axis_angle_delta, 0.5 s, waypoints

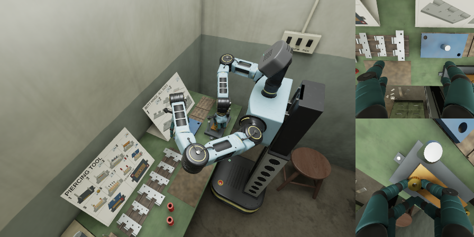R 259 10 69, 0 0 -100, 64 -77 0, 18, tips 19 -17 130, 19 17 131, -19 5 126, -19 -5 126. L 424 237 221, 0 0 -100, 0 -100 0, 112, tips 19 66 131, 19 -66 131, -19 -66 131, -19 66 131. Base. Camera 84 742 1002, 37 -54 -75, -87 -49 -8

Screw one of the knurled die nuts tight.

right position: -0.2 2.2 0.0; rotation: 0.00 0.00 -1.00 74.1; gripper: 0.3; thumb: 0.0 2.4 -1.2; index: 0.0 -3.7 -2.2; middle: 0.0 -2.4 -1.6; ring: 0.0 2.4 -1.6
left position: 0.0 0.0 0.0
base: 0.0 0.0 0.0
